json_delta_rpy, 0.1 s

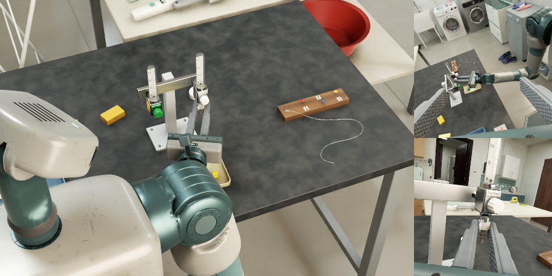R 581 -492 137, 85 -53 0, -53 -85 0, 18. L 467 62 584, -21 -83 -51, -95 31 -11, 128. Camera -565 27 1329, 63 -29 -72, -43 -90 -1

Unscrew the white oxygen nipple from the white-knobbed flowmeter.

{"right": {"position": {"x": -0.1, "y": -0.4, "z": 1.1}, "rotation": {"roll": -0.1, "pitch": 0.0, "yaw": 2.4}, "grip": 0.32}, "left": {"position": {"x": 0.1, "y": 0.3, "z": -0.1}}}
